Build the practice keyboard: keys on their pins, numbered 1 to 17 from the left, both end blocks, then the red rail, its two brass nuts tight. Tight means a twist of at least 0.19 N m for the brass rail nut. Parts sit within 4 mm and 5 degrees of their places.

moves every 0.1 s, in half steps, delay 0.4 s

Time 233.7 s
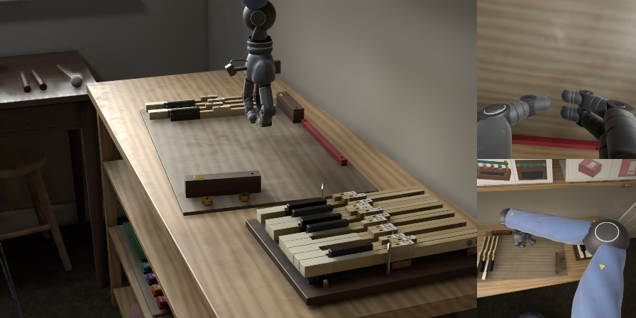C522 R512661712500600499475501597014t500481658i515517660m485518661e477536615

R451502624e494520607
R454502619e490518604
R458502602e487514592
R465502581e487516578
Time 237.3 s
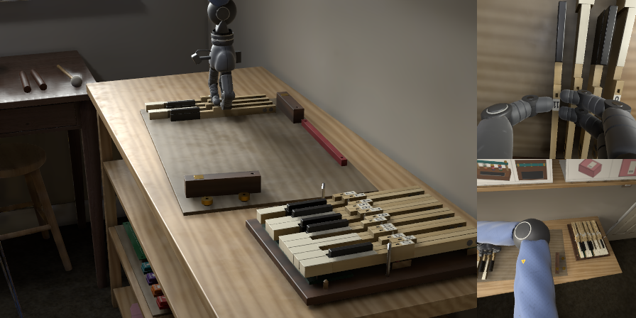C522 R490671771499600501477499597007t500484658i515514660m485513660e475547670

Rt500507495i500496496m500495496
Rt500507496m500495497
Rt500508496i500494497m500494497
hold
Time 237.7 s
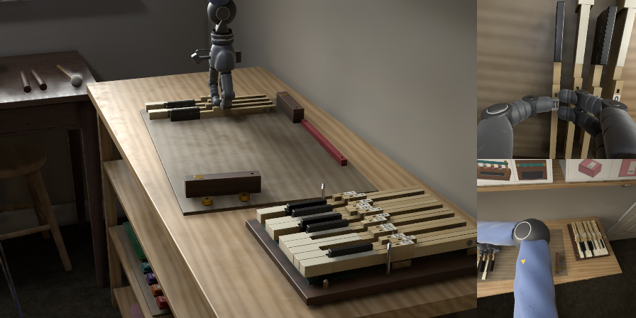C522 R490670772499600501477499597006t500484659i515512661m485512660e475547670

hold
R498486500
R498472500
R498448492
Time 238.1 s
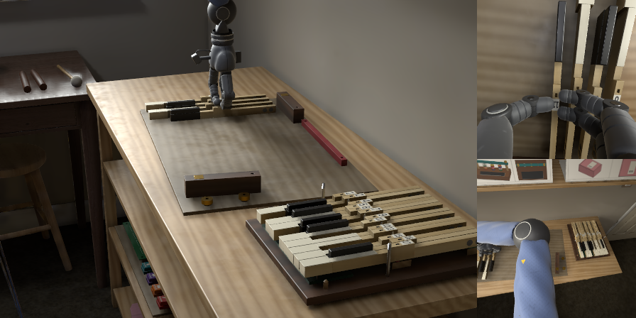C522 R490670772499600501477499597005t500485659i515512660m485512660e475547670

R501430481e497454482
R505438462e495434472
R507458440e499442455
R514478412e509472423
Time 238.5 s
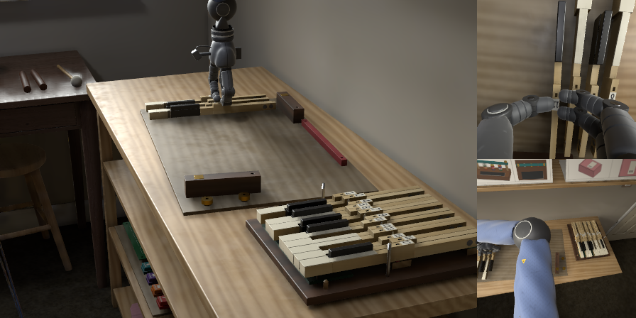C522 R490667771499600501477499597005t500485659i515512660m485512660e475545670

R521490389500498500500e513488399
R524494378e511492390
R524492376e505492391
R526492376e501494390
